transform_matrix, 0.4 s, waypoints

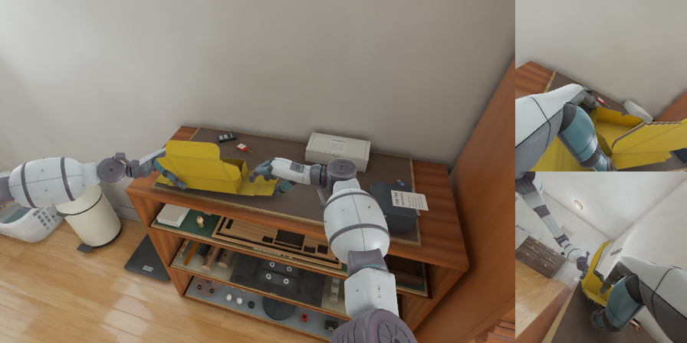R 805 -174 61, 0 72 -69, -2 69 72, 24, tips 21 27 153, 22 89 155, 8 55 93. L 816 81 56, 5 -94 -34, -100 -3 -6, 109, tips 18 13 151, 30 -120 156, 6 -112 155. Base. Camera 193 -401 715, 69 26 -68, 31 -95 -5
right matrix: -1.000 -0.018 -0.002 0.805 -0.014 0.692 0.722 -0.174 -0.012 0.721 -0.692 0.061; gripper: 0.024; thumb: 0.021 0.027 0.153; index: 0.022 0.089 0.155; middle: 0.008 0.055 0.093
left matrix: -0.043 -0.998 0.049 0.816 -0.344 -0.031 -0.939 0.081 0.938 -0.057 -0.342 0.056; gripper: 0.109; thumb: 0.018 0.013 0.151; index: 0.030 -0.120 0.156; middle: 0.006 -0.112 0.155
base: 0.000 0.000 0.000

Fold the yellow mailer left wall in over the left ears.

right matrix: -1.000 -0.018 -0.001 0.804 -0.013 0.690 0.724 -0.143 -0.012 0.724 -0.690 0.055; gripper: 0.023; thumb: 0.021 0.028 0.153; index: 0.022 0.088 0.155
left matrix: -0.047 -0.998 0.041 0.816 -0.437 -0.017 -0.899 0.073 0.898 -0.060 -0.435 0.047; gripper: 0.092; thumb: 0.017 -0.003 0.154; index: 0.029 -0.113 0.158; middle: 0.006 -0.095 0.153
base: 0.000 0.000 -0.001
